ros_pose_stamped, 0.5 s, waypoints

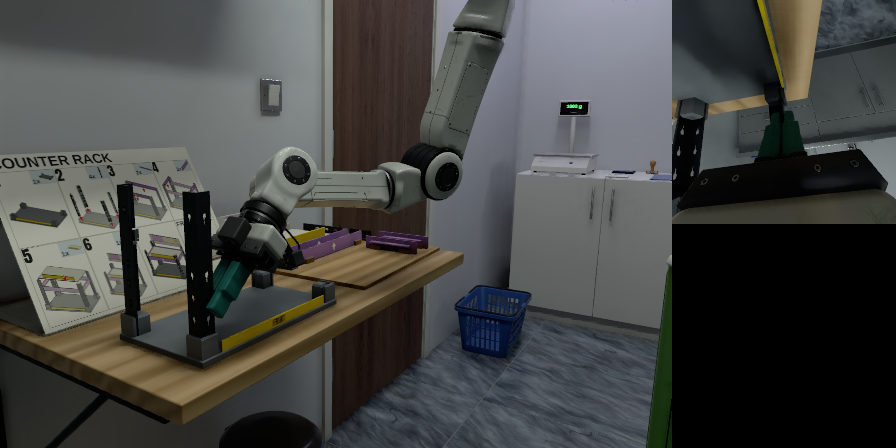R 407 547 79, -13 69 -71, -98 -19 0, 6. Base. Camera -191 927 318, 69 -70 -18, -71 -70 0
pose: {position: {x: 0.4074, y: 0.5475, z: 0.0793}, orientation: {x: -0.712, y: 0.590, z: 0.293, w: 0.244}}
gripper: {position: 0.0058}
base: {forward: 0.0000, left: 0.0000, turn_left: 0.000}

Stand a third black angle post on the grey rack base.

pose: {position: {x: 0.4096, y: 0.5356, z: 0.0891}, orientation: {x: -0.712, y: 0.589, z: 0.295, w: 0.245}}
gripper: {position: 0.0163}
base: {forward: 0.0003, left: 0.0001, turn_left: 0.000}
